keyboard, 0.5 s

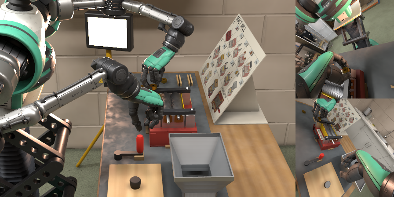R -8 655 1031, 0 100 0, 80 0 60, 18, tips 15 31 124, 23 63 125, 6 64 125, -10 40 66, -21 39 60. L 20 712 1373, 0 100 -2, 86 1 52, 16, tips 18 -31 124, 24 -60 125, 6 -63 126, -10 -43 56, -22 -42 51. Base. Camera 858, 0 49 87, 100 0 0

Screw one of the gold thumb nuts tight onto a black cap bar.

L> e18 z6 thumb 4 21 6 index 1 -11 3 middle 0 -12 3
